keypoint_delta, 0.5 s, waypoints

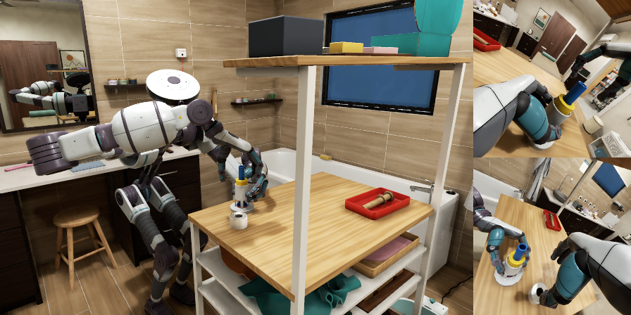R 0 348 977, 2 100 -1, 100 -2 4, 82, tips 21 6 154, 29 109 155, 6 109 155. L 15 453 1078, -57 40 -71, -78 0 63, 45, tips 21 -24 153, 30 -89 154, 6 -91 154. Camera 519, -1 28 96, 100 2 0

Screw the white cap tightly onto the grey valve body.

R501586478490499502499503500t500500500i500500500m500500500 L500500501511500490489500508t502475495i500516497m500509498
